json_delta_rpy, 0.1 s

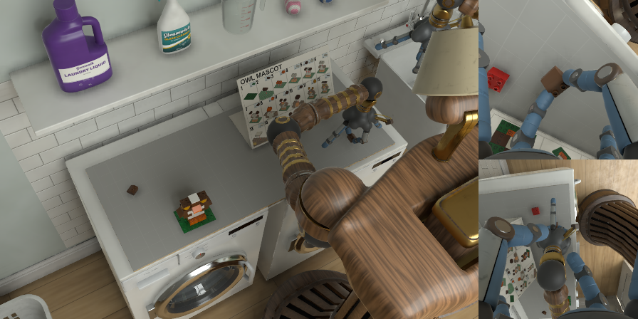R 474 -477 438, 0 0 -100, -62 79 0, 44, tips 0 -32 179, 143 0 160, 0 32 179, -145 0 158. L 509 -328 67, 0 0 -100, -99 10 0, 25, tips 0 22 178, 128 0 172, 0 -23 178, -128 0 172. Base. Camera -266 742 1674, 46 -32 -83, -50 -86 5

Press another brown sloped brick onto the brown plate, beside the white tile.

{"left": {"position": {"x": 0.3, "y": 16.1, "z": 19.5}, "grip": 0.05}}
